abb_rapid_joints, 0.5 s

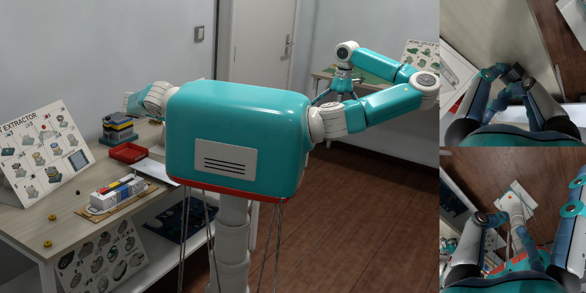R joints 86 77 -55 122 113 -101 -112, 354 -273 359, 0 0 -100, -100 0 0, 19, tips 0 -16 123, 93 0 111, 0 16 123, -96 0 108. L joints 47 55 -69 114 -125 96 -23, 366 306 27, 1 30 -95, -3 -95 -30, 0, tips 0 -18 98, 17 0 127, 0 -19 87, -10 0 122. Torso joints 491. Base. Camera -1283 -352 912, 87 28 -41, 32 -95 4
T_ROB_R: MoveAbsJ [86.3,77.1,-55.3,121.9,112.6,-101.4,-112.4], vmax, fine, tool0;
T_ROB_R: g_MoveTo 18.8;
T_ROB_R: Set_thumb [0.0,-16.1,123.1];
T_ROB_R: Set_index [93.1,0.0,111.3];
T_ROB_R: Set_middle [0.0,16.1,123.0];
T_ROB_R: Set_ring [-96.3,0.0,108.3];
T_ROB_L: MoveAbsJ [46.9,54.7,-69.3,113.9,-124.6,95.5,-23.1], vmax, fine, tool0;
T_ROB_L: g_MoveTo 0.0;
T_ROB_L: Set_thumb [0.0,-17.6,98.5];
T_ROB_L: Set_index [17.2,0.0,127.5];
T_ROB_L: Set_middle [0.0,-19.1,87.1];
T_ROB_L: Set_ring [-9.6,0.0,121.5];
Set_torso [491.1];
Set_base [0.0,0.0,0.0];

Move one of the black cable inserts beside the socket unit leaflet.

T_ROB_R: g_MoveTo 18.9;
T_ROB_R: Set_thumb [0.0,-16.2,123.1];
T_ROB_R: Set_index [96.4,0.0,108.1];
T_ROB_R: Set_middle [0.0,15.9,123.1];
T_ROB_R: Set_ring [-95.9,0.0,108.8];
T_ROB_L: MoveAbsJ [44.3,55.1,-72.3,119.4,-137.1,94.7,-15.6], vmax, fine, tool0;
T_ROB_L: Set_thumb [0.0,-21.9,89.9];
T_ROB_L: Set_index [8.1,0.0,124.1];
T_ROB_L: Set_middle [0.0,-19.3,90.8];
T_ROB_L: Set_ring [-4.2,0.0,118.8];
